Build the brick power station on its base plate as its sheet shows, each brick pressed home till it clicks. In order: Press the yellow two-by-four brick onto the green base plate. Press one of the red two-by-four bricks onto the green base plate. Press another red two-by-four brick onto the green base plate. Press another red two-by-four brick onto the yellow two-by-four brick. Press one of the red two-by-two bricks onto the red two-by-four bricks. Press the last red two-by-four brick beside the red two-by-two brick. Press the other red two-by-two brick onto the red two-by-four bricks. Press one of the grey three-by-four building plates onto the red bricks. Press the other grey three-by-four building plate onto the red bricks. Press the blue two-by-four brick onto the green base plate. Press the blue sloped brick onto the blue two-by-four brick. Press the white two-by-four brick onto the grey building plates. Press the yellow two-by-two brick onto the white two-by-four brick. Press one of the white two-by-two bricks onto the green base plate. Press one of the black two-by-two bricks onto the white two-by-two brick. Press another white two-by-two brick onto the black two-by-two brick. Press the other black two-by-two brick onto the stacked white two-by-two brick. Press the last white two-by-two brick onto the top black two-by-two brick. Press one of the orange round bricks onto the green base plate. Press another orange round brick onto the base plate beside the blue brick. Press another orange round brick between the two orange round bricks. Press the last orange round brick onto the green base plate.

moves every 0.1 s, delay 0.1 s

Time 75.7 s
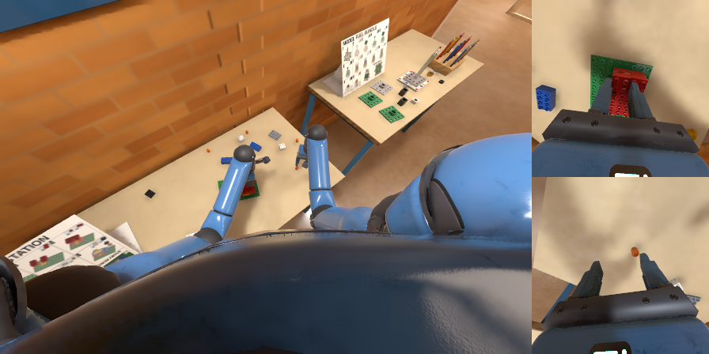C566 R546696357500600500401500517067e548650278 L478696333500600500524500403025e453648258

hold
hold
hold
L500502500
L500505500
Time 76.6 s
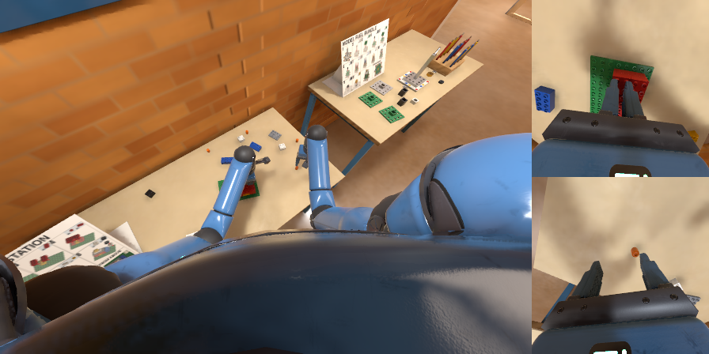C566 R546696357500600500401500517067e548650278 L478698334500600500524500403013e453648259

hold
hold
L500503499
R500500503500501500504 L499499499
R499500509500505500500 L491495496
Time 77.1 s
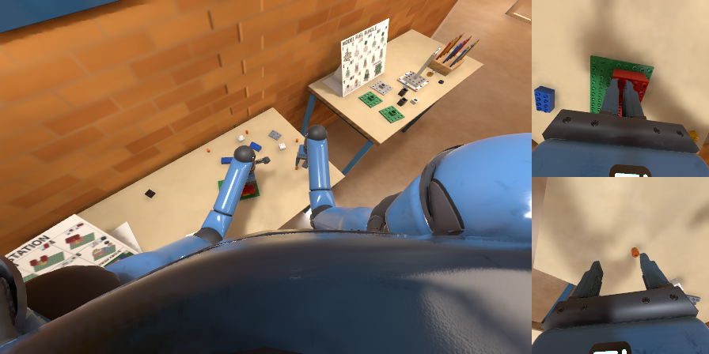C566 R546696357500600500401500517067e548650278 L478698333500600500524500403013e453648258

R498500518500510500500 L480491492500500500540
R497499533500519500500 L463491486500499500540
R496499546500527500500 L450492481500498500540
R495502552500530500500 L445493477500498500540
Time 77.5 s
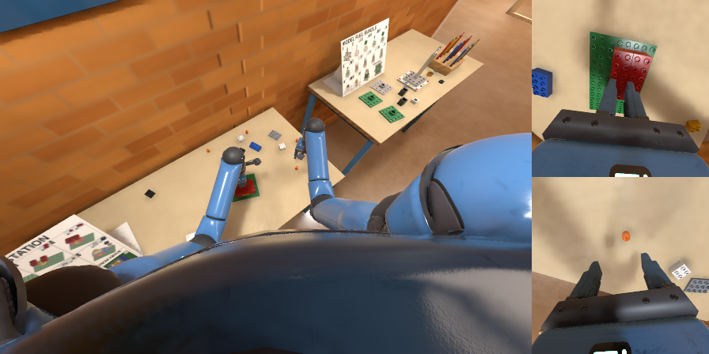C566 R545696368500600500408500538071e547648286 L466694329500600500525500403025e449650254

R495505552501530500500 L445493475500498500538
R497507544501525500500 L446494473499498500500
R498507533501520500500 L447494471499498501500
R498507522501513500500 L448494468500498501500
